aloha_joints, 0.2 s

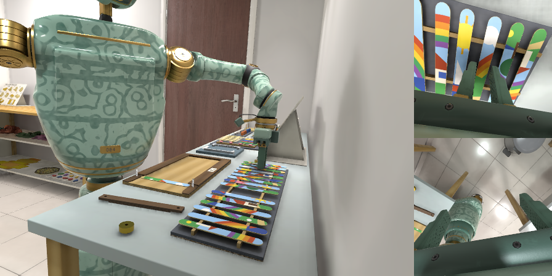R joints 124 52 -93 81 -130 138 158, 529 -355 324, 0 0 -100, 0 -100 0, 110. L joints 47 89 -58 119 104 -86 96, 359 434 35, -1 0 -100, -63 78 0, 22. Torso joints 273. Base. Camera 946 -106 240, -86 48 -16, 48 87 5
[0.813, 1.557, -1.004, 2.085, 1.812, -1.497, 1.669, 0.20, 2.169, 0.910, -1.622, 1.421, -2.271, 2.413, 2.761, 1.00, 0.273, 0.000, 0.000, 0.000]

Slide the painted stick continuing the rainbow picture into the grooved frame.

[0.802, 1.547, -1.012, 2.076, 1.787, -1.478, 1.665, 0.20, 2.169, 0.910, -1.622, 1.421, -2.271, 2.413, 2.761, 1.00, 0.273, 0.000, 0.000, 0.000]
